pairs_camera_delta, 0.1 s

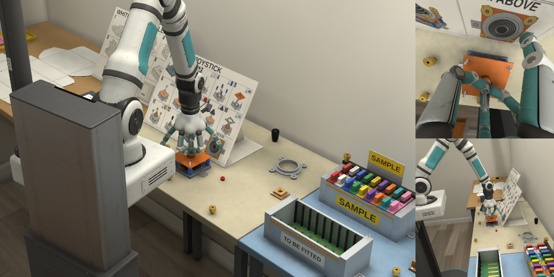R -55 40 2187, 0 85 52, 0 52 -85, 11, tips 0 -13 132, 93 -31 143, 9 12 133, -8 11 133, -95 -31 143. Base. Camera 2034, 0 -86 -52

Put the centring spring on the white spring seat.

position x=+1 y=+0 z=-1 grip=-11 thumb thumb_x=+0 thumb_y=+2 thumb_z=-2 index index_x=+0 index_y=+0 index_z=+0 middle middle_x=-2 middle_y=-2 middle_z=-2 ring ring_x=+2 ring_y=-3 ring_z=-2 little little_x=+0 little_y=+0 little_z=+0 | base forward=+0 left=+0 turn_left=+0.0
